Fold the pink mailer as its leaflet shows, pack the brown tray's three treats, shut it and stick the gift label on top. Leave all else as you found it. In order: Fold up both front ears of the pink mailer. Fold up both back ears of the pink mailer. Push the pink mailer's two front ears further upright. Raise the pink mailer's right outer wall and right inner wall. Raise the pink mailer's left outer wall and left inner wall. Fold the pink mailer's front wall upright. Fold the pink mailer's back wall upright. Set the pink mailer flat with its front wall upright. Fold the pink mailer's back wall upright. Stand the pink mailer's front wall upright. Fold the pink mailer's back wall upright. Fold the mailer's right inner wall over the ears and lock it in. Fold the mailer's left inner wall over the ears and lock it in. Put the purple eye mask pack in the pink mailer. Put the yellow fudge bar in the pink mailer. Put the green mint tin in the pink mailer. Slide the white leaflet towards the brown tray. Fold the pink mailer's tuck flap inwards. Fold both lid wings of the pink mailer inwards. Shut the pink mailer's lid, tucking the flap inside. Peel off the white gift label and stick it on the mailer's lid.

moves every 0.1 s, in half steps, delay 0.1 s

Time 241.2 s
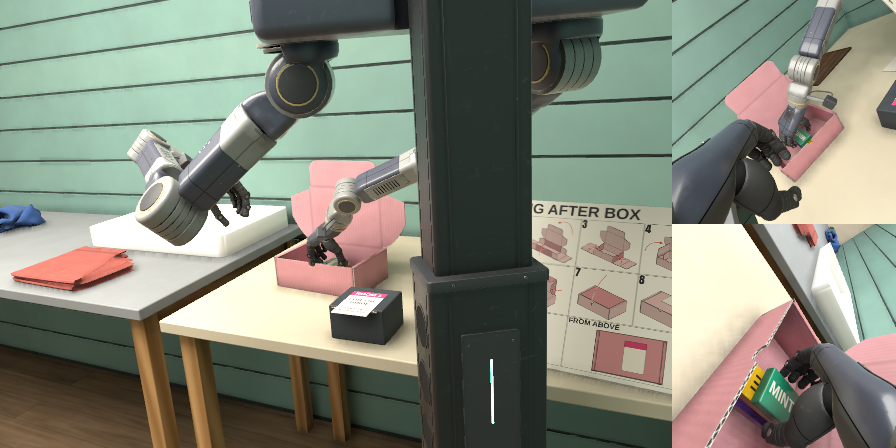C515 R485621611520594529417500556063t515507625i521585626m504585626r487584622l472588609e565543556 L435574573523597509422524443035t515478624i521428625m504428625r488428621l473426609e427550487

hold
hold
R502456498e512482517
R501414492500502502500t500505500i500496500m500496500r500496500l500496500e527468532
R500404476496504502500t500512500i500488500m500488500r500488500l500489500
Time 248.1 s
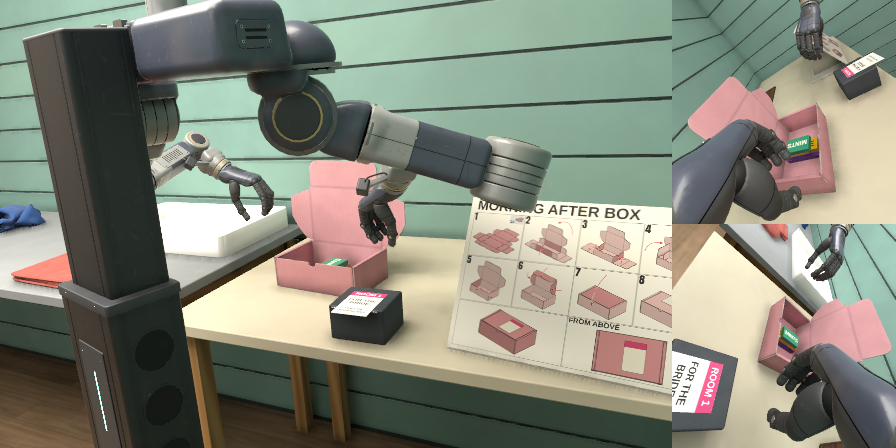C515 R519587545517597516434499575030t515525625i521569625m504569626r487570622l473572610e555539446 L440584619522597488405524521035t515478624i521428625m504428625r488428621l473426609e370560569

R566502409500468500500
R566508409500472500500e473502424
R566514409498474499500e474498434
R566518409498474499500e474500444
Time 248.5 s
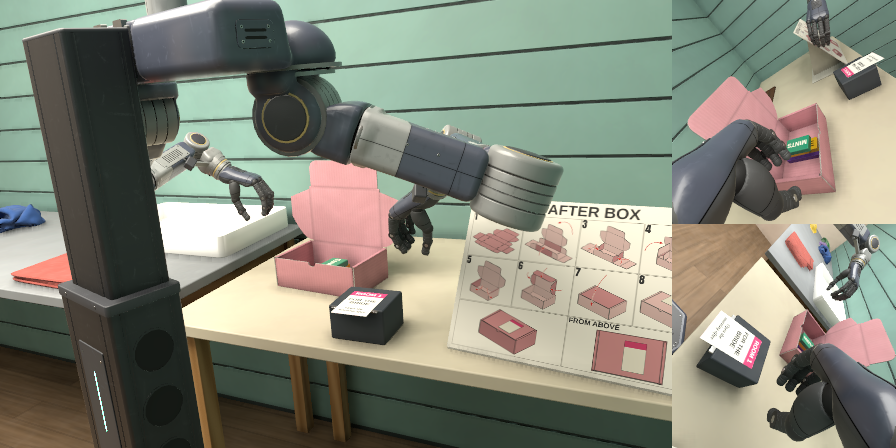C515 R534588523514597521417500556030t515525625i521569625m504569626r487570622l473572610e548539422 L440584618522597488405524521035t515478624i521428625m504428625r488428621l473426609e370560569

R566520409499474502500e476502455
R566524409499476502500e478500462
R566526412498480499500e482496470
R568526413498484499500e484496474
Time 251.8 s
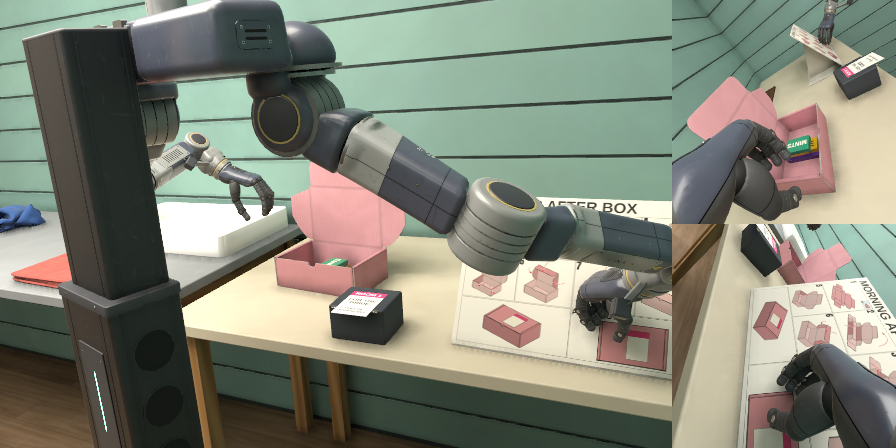C515 R603614478521592533444484581030t515524625i521569625m504569626r487569621l473572609e542548418 L440584618522597489405524521035t515478624i521428625m504428625r488428621l473426609e370560569

Rr500503501
hold
hold
R498498499r500502500
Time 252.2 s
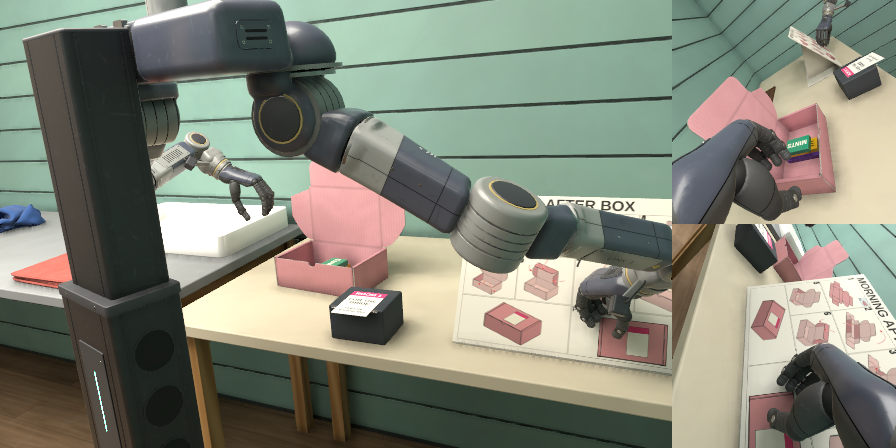C515 R604614481521592533445483582030t515524625i521569625m504569626r488570622l473572609e543549420 L440584618522597489405524521035t515478624i521428625m504428625r488428621l473426609e370560569

hold
R501498506500502500500r500499500
R504498518500506500500
R506498526500508500500
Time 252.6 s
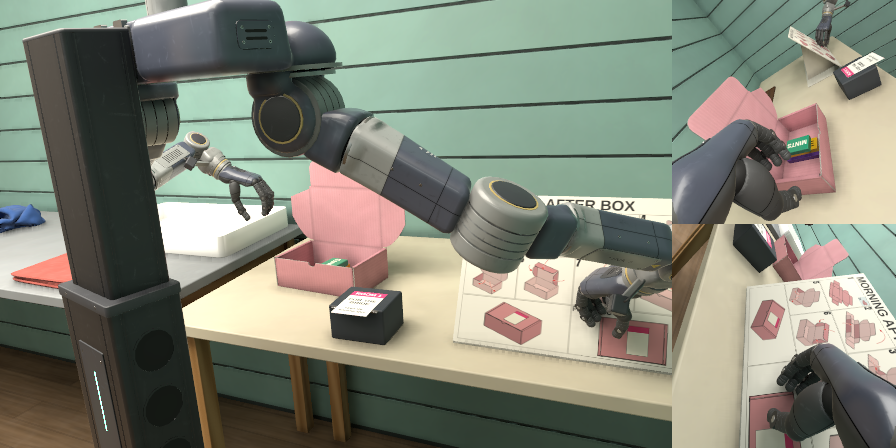C515 R605614482521592533447483583030t515524625i521569625m504569626r488570622l473572609e543549421 L440584618522597489405524521035t515478624i521428625m504428625r488428621l473426609e370560569

R506500529500506500500
R506500529500506500500
R506500529500508500500r499501500
R497494510500506500500r499502500
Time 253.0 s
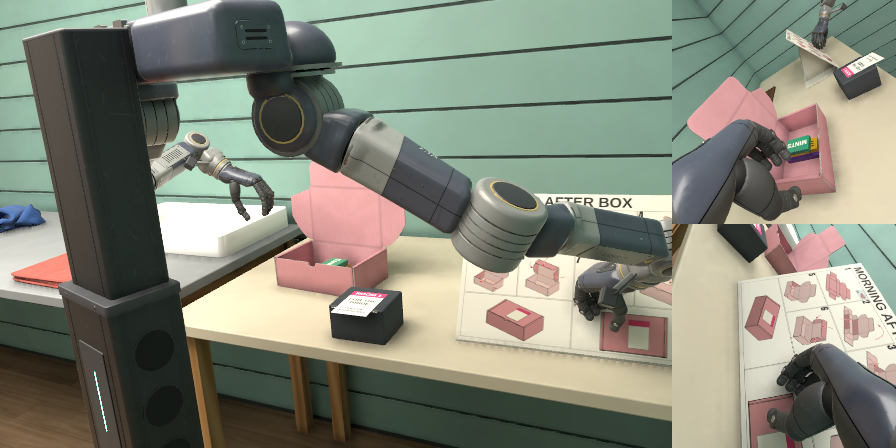C515 R606614488523592532451483585030t515524625i521569625m504569626r488568621l473572609e544549423 L440584618522597489405524521035t515478624i521428625m504428625r488428621l473426609e370560569

R484484481
R475476462r500501500e478492455
R473474458e477490454
R481482469
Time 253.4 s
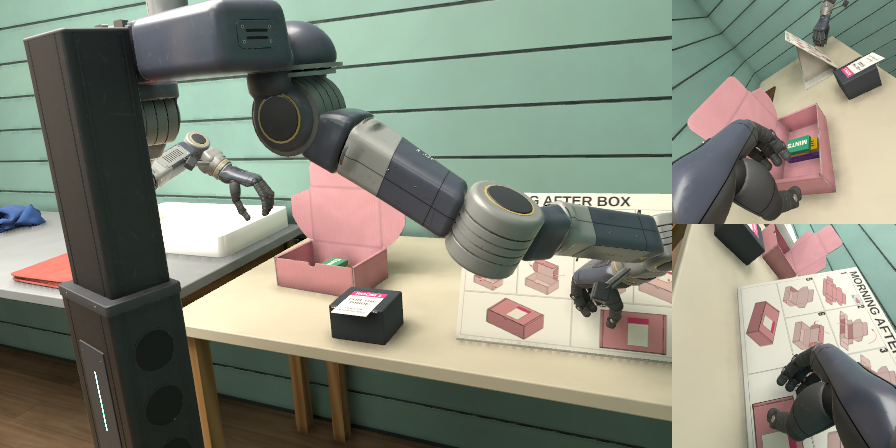C515 R603610483523592531452483586030t515524625i521569625m504569626r487570621l473572609e540549415 L440584618522597489405524521035t515478624i521428625m504428625r488428621l473426609e370560569

R491492486
hold
hold
hold
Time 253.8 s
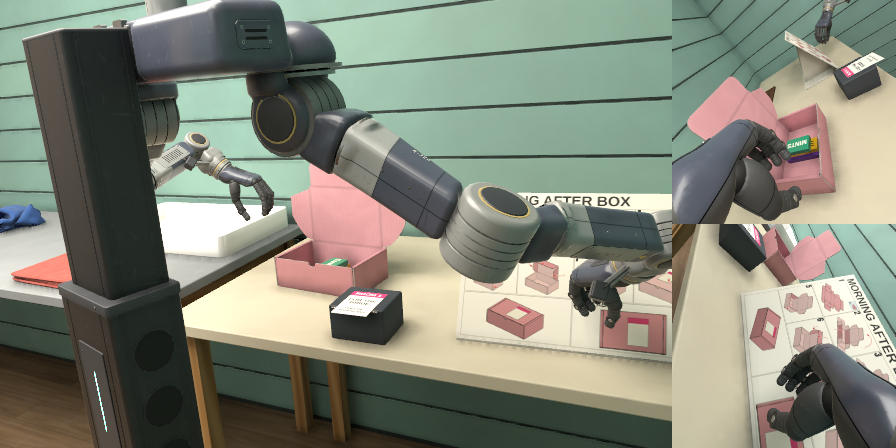C515 R602609482523592531452483586030t515524625i521569625m504569626r487570621l473572609e538549413 L440584618522597488405524521035t515478624i521428625m504428625r488428621l473426609e370560569

Le510508500
Le524522498
Le535528496
Le538528495
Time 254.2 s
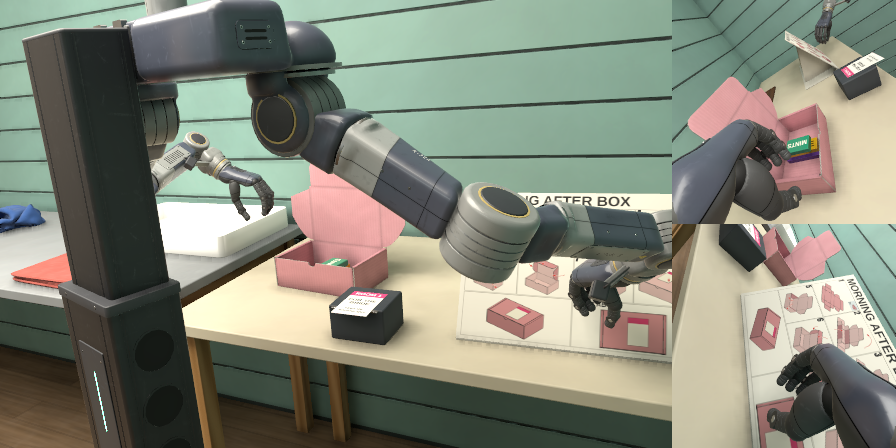C515 R602609481523592531452483586030t515524625i521569625m504569626r487570621l473572609e539549413 L440584618522597489405524521035t515478624i521428625m504428625r488428621l473426609e372563568

Le538526498
Le533522499
hold
hold
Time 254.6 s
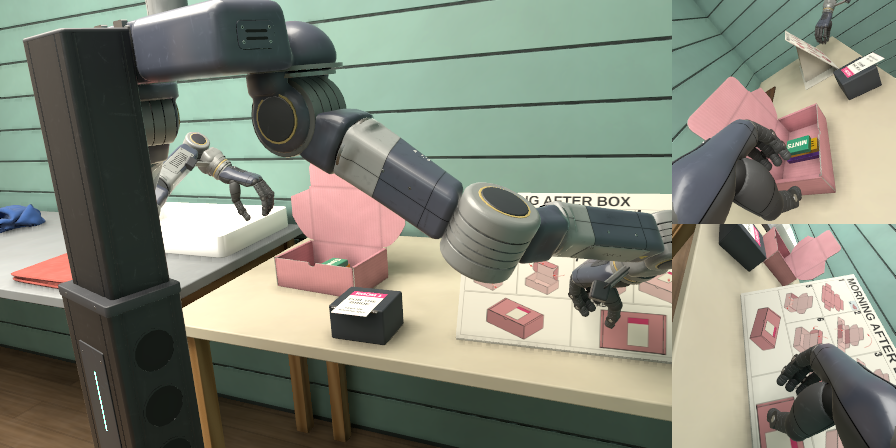C515 R602609482523592531452483586030t515524625i521569625m504569626r487570621l473572609e539549413 L440584618522597489405524521035t515478624i521428625m504428625r488428621l473426609e380568567

hold
R471476526502506501500 L507492515497486498500
R443454552502512504500e471500465 L516486529492470497500
R430446563504514505500e473494463 L517484534491464499500
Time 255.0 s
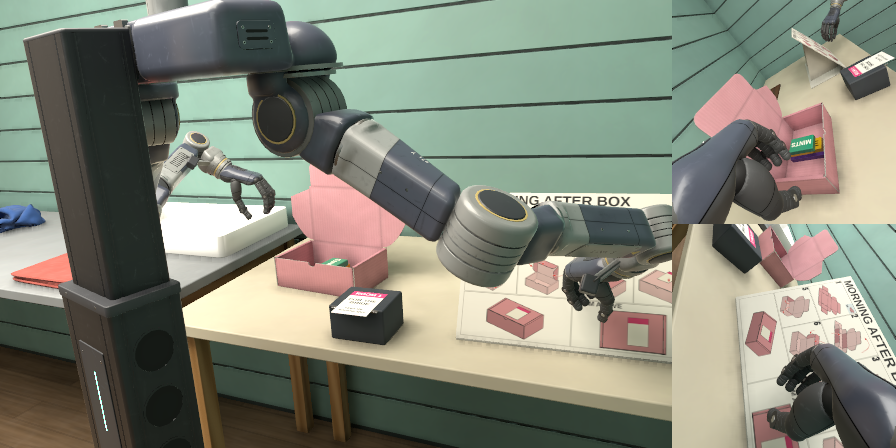C515 R598606486523592531455482587030t515524625i521569625m504569626r487570621l473572609e537549412 L442583621523597488404525514035t515478624i521428625m504428625r488428621l473426609e381569567

R431446561504514505500 L517484534492464497500
R433446562504514505500 L519484536492466497500
R434446564504514505500e495484484 L520484534492466497500
R433446562504514505500e504474488 L520484534492464497500
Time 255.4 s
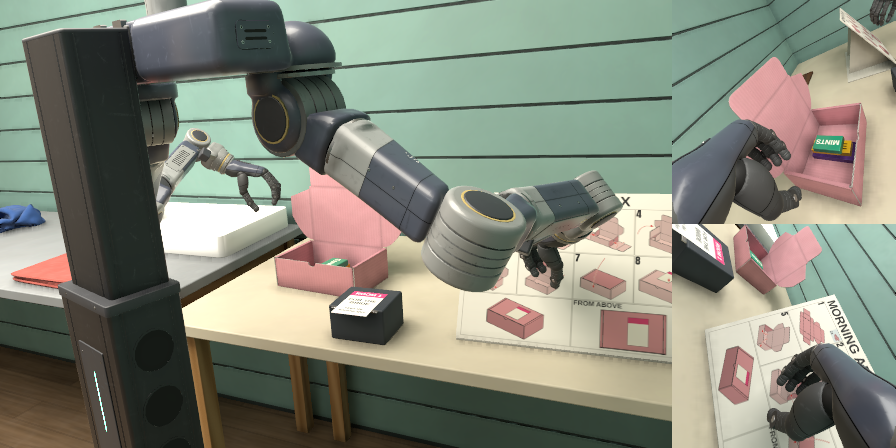C515 R583595499523592530466478591030t515524625i521569625m504569626r487570621l473572609e532548405 L446580629528595489405526486035t515478624i521428625m504428625r488428621l473426609e382569568

R431446561504514505500e513468492 L518484533492464497500
R431446561505514506500e522464501 L518484533492464497500
R433446562504514508500 L518482533492464497500
R433446562503514507500 L520482534492466497500
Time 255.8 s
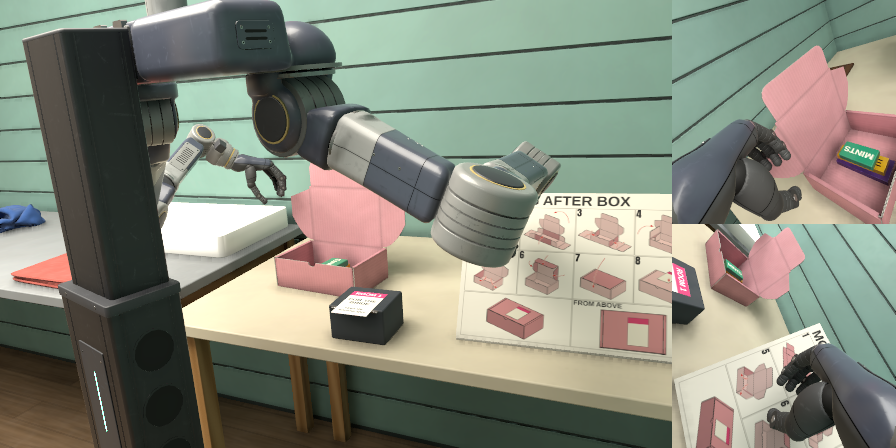C515 R567582515523593530478475594030t515524625i521569625m504569626r487570621l473572609e536538403 L451576637533594491414526456035t515478624i521428625m504428625r488428621l473426609e384569569

R437450560504514505500 L518484533492466497500
R448458549504512505500 L515488528495472496500
R459468537504510505500e527476527 L510490520497478498500
R465472531503508502500 L509490514497482498500
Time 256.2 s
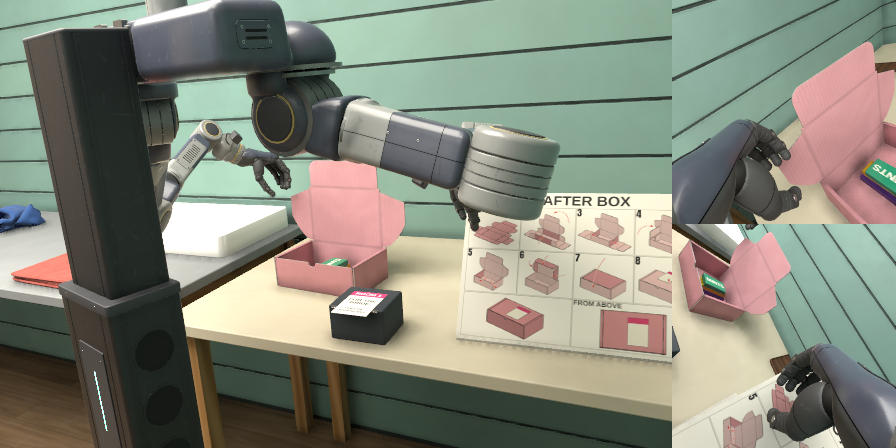C515 R556573526522593530487473595030t515524625i521569625m504569626r487570621l473572609e544529409 L455573644537593494426525438035t515478624i521428625m504428625r488428621l473426609e386569571

R464472533503508502500 L509490514496482499500
R454466546502512504500 L514488522496476499500
R441458561503514507500 L518486530494468498500
R437458570503516507500 L520484534492466497500
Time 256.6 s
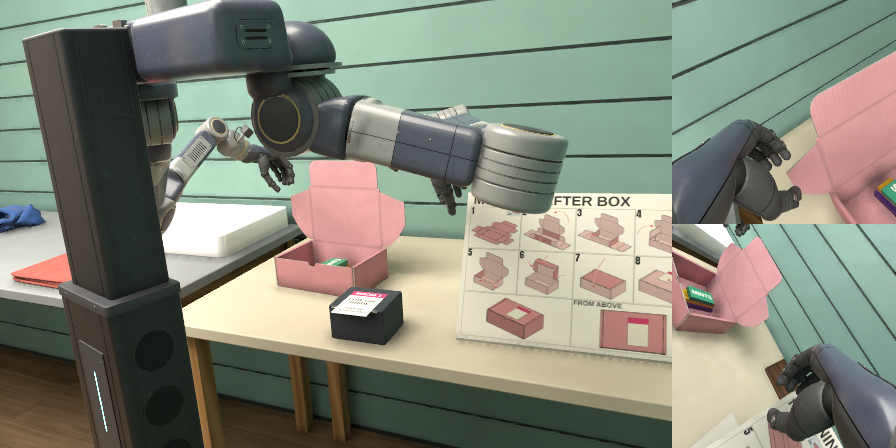C515 R547566535522593529494471596030t515524625i521569625m504569626r487570621l473572609e548531415 L458571648538592497436524427035t515478624i521428625m504428625r488428621l473426609e388568572

R438462576504516505500e537520613 L517484532492468497500
R441464578504516505500e531510624 L510490517497480498500
R441468581504516505500e522506630 L502494504500492500500
R443474582505516506500e507502633 L498498499500498500500
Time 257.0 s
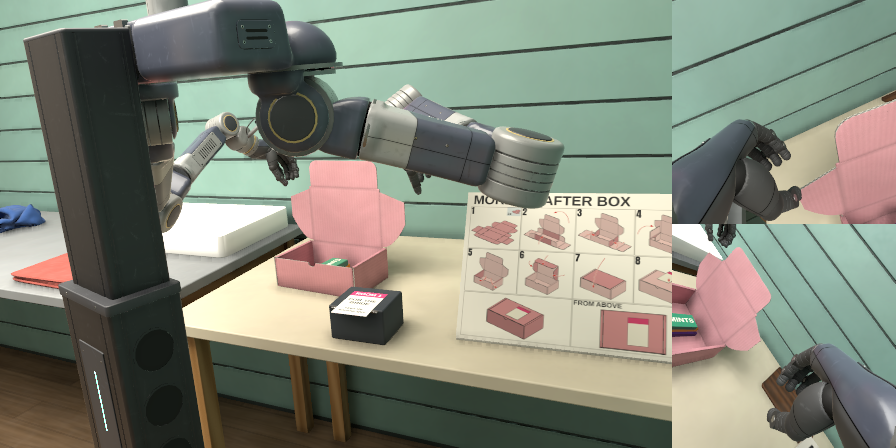C515 R534558552522593529506469595030t515524625i521569625m504569626r487570621l473572609e556535439 L461569654540592500452521415035t515478624i521428625m504428625r488428621l473426609e391566575

R444478585505516506500e496496633
R447484587504516505500e485492630
R448488589504516505500e473490626
R450488590504516505500e465486617
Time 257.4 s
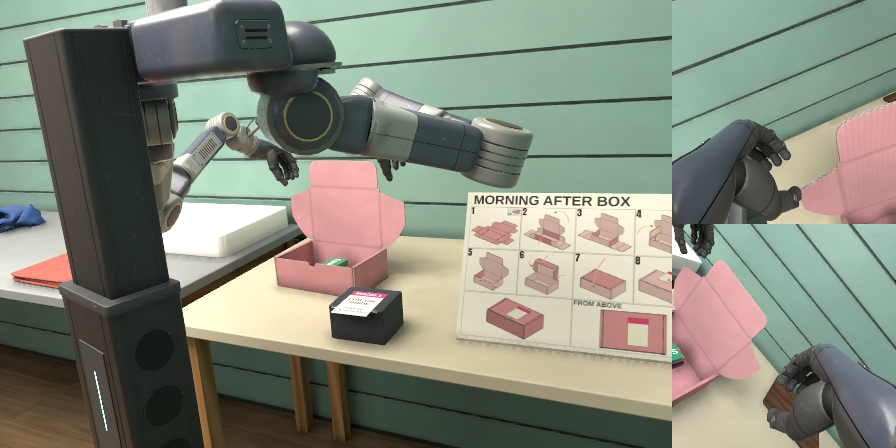C515 R523554571521594528520468593030t515524625i521569625m504569626r487570621l473572609e555534468 L461569654540592500452521415035t515478624i521428625m504428625r488428621l473426609e391566575

R450488590504516505500e455486610
R450490590505516506500e446488602
R450490590505516506500e438488596
R453490589504516505500e433482590
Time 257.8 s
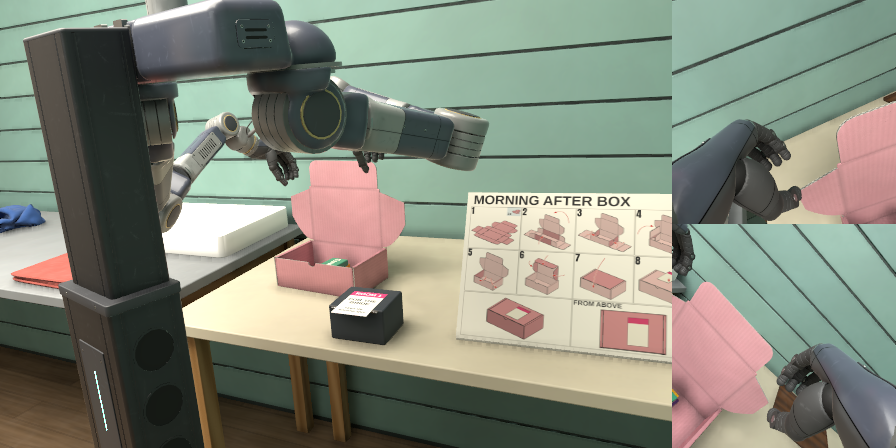C515 R511552594520594528534467588030t515524625i521569625m504569626r487570621l473572609e542530498 L461569654540592500452521415035t515478624i521428625m504428625r488428621l473426609e391566575

R453490589504516505500e425482584
R453488589506516505500e421476576
R451490588506516505500
R453488589505516504500
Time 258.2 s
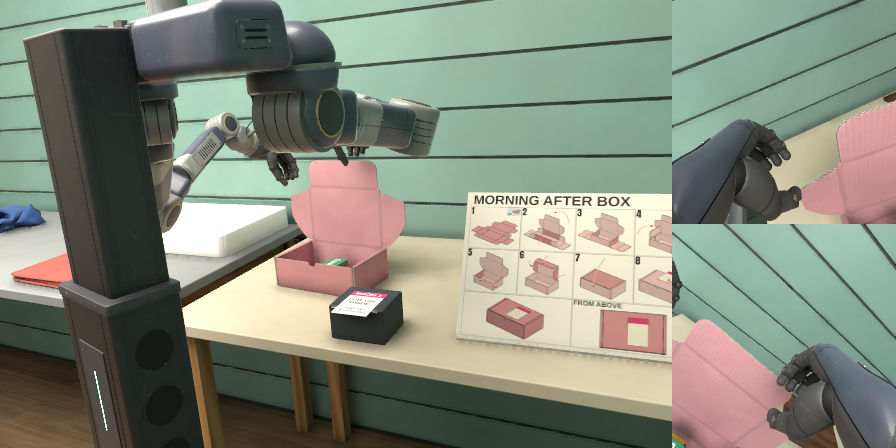C515 R502551612520594528545466583030t515524625i521569625m504569626r487570621l473572609e529527511 L461569654540592500452521415035t515478624i521428625m504428625r488428621l473426609e391566575

R456490584504514505500
R473492552
R492496514
R505498496503500500500
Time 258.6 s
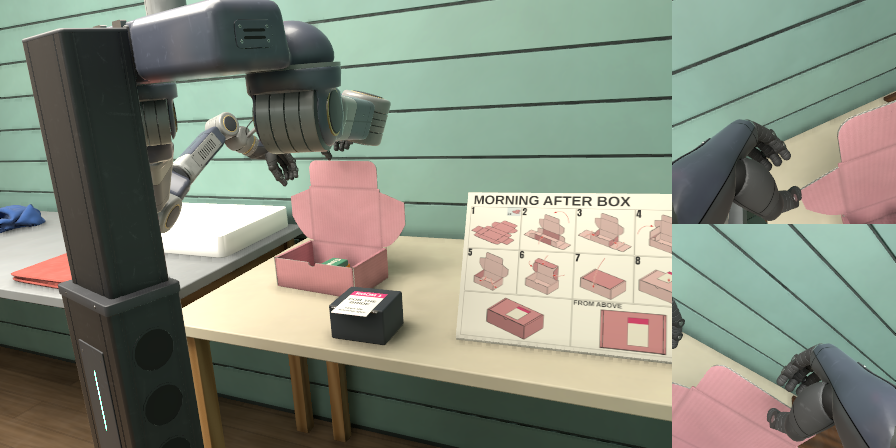C515 R493549627519594527553467578030t515524625i521569625m504569626r487570621l473572609e509522523 L460569654540592500452521415035t515478624i521428625m504428625r488428621l473426609e391566575

hold
L501498496
hold
hold
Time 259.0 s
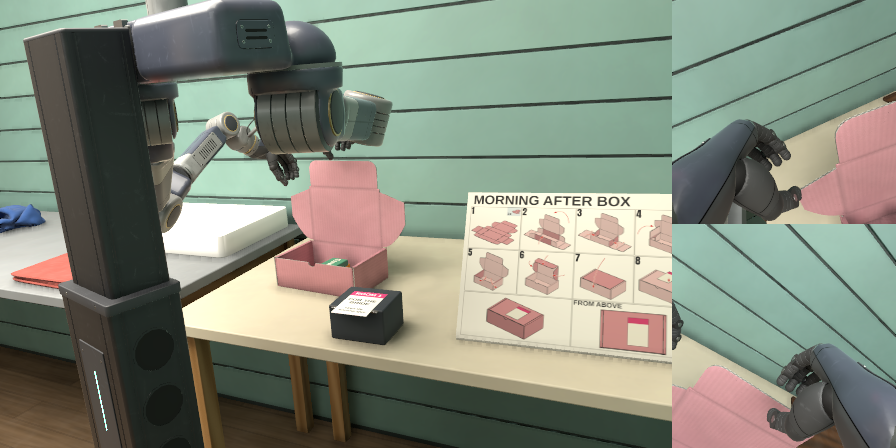C515 R494549626519594528553466578030t515524625i521569625m504569626r487570621l473572609e510522523 L461569654540592500452521415035t515478624i521428625m504428625r488428621l473426609e391567575

L498498496
R499498494
hold
L498498496
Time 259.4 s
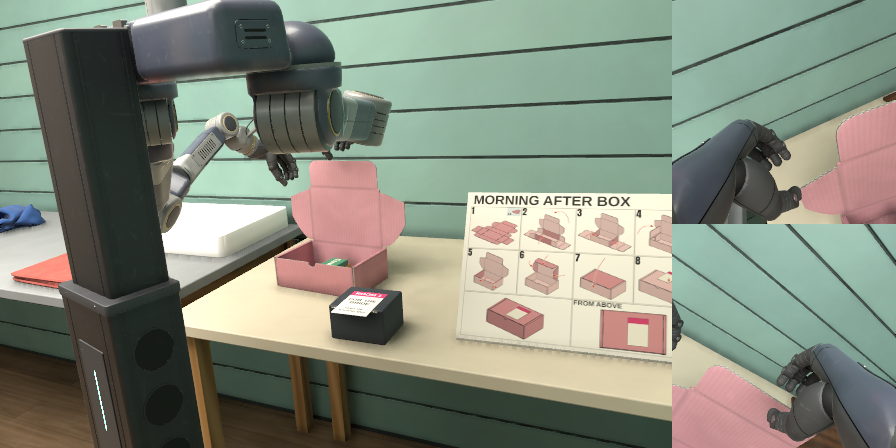C515 R494549626519594528553466578030t515524625i521569625m504569626r487570621l473572609e510522523 L460569654540592500452521415035t515478624i521428625m504428625r488428621l473426609e391567575

hold
L500498497
R503498492 L504498495 B501500501
R509498487500502500500 L511498491500502500500 B502500504
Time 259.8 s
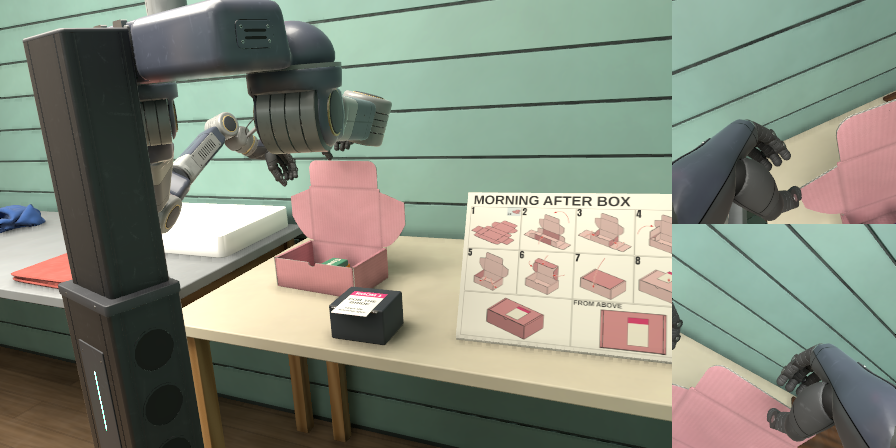C515 R494549626519594528553466578030t515524625i521569625m504569626r487570621l473572609e510522523 L460569654540592500452521415035t515478624i521428625m504428625r488428621l473426609e390567574

R517498483500504500500 L521498488500504500500 B503500508
R523500479500506500500 L529498484500506500500e502494507 B504501513
R525500473500506500500 L533498479500506500500 B506501516
R529498469500508500500e531502486 L536496479500506500500 B507502519
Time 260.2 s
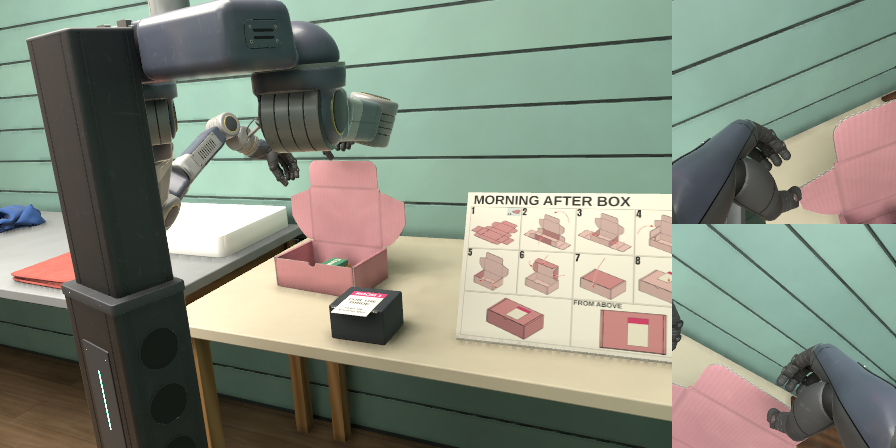C515 R494549626519594528553466578030t515524625i521569625m504569626r487570621l473572609e512523524 L461569653540592500452521415035t515478624i521428625m504428625r488428621l473426609e390566575

R533498467500508500500e535498484 L541498476500508500500 B508502520
R535498466500508500500 L543498475500508500500 B508502520
R532498467500508500500 L540498476500508500500 B508501519
R529498469500508500500 L537496479500508500500 B507501518
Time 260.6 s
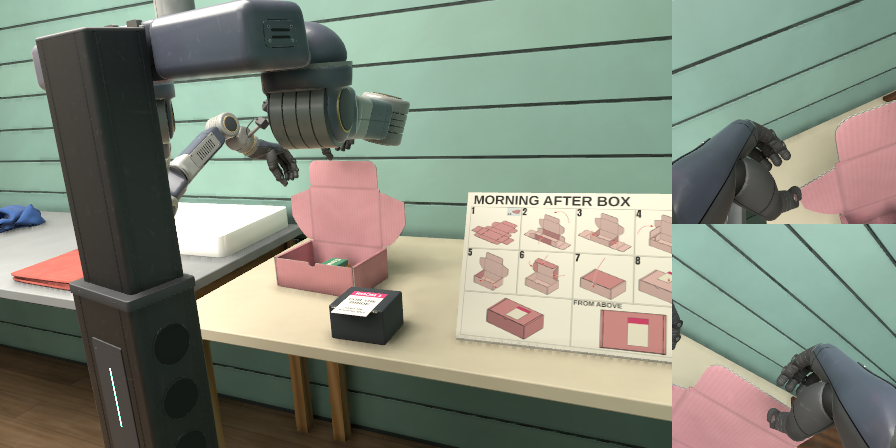C515 R494549626519594529553465578030t515524625i521569625m504569626r487570621l473572609e520524530 L461569654540592500452521415035t515478624i521428625m504428625r488428621l473426609e388566577

R524498473500506500500 L530496481500506500500 B505501515
R519498479500504500500 L522498485500504500500 B504501511
R511498485 L514498488 B503500507
R505498491500502500500 L507498493501502499500
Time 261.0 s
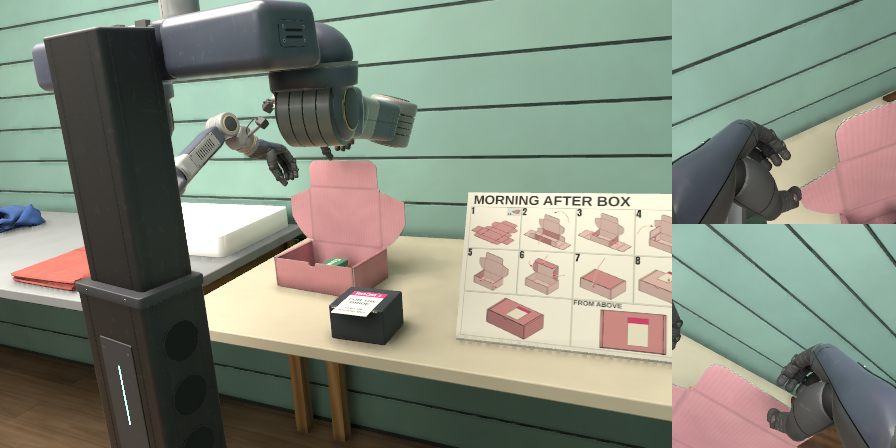C515 R494549626519594529553465578030t515524625i521569625m504569626r487570621l473572609e522525532 L460569654540592499452520415035t515478624i521428625m504428625r488428621l473426609e387566577

hold
hold
hold
hold
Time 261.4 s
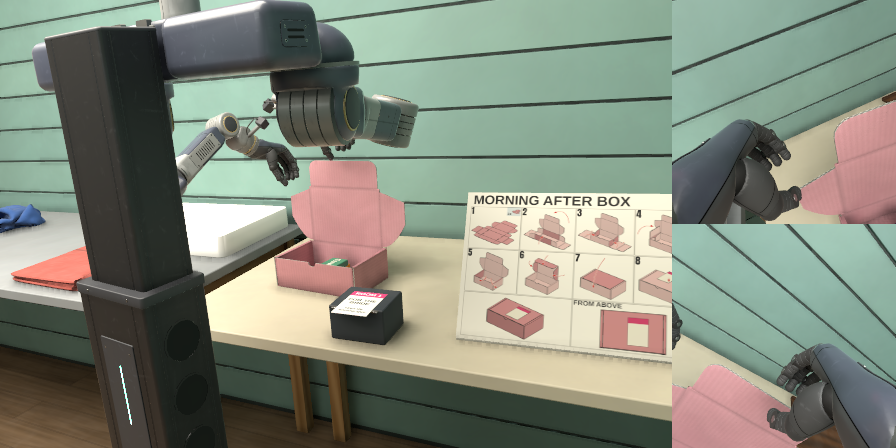C515 R494549626519594528553466577030t515524625i521569625m504569626r487570621l473572609e523525533 L461569653540591500452521415035t515478624i521428625m504428625r488428621l473426609e387567577

hold
hold
E502500
E519504
E548511
